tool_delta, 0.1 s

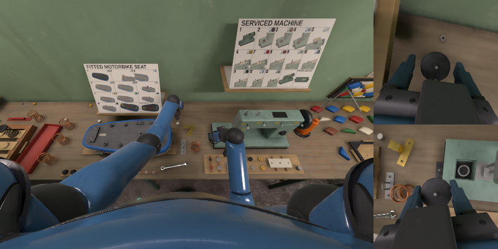R 169 704 369, -13 87 49, 97 0 25, 54. L -76 783 635, 0 87 50, 100 0 0, 76. Base. Head 0 58. Camera 858, 0 85 53, 100 0 0

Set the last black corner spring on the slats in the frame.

R500500500500500500490 L500501508500500500500 B500500500
